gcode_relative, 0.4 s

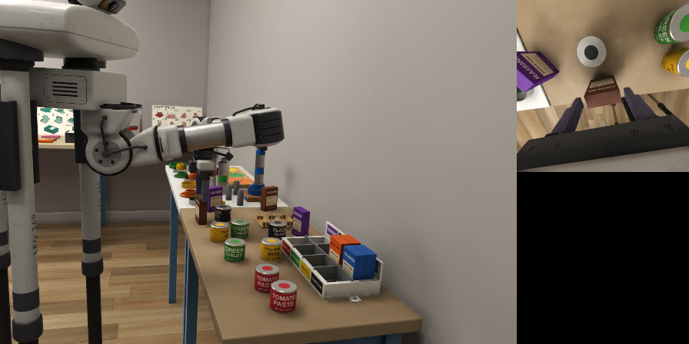R 383 388 93, 0 0 -100, 40 -92 0, 74. Base. Camera 621 -958 452, -4 98 -20, 100 6 6

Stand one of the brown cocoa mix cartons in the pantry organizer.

G91 G1 X0.0 Y0.2 Z-8.5 A0.0 B0.0 C0.0 S58.1
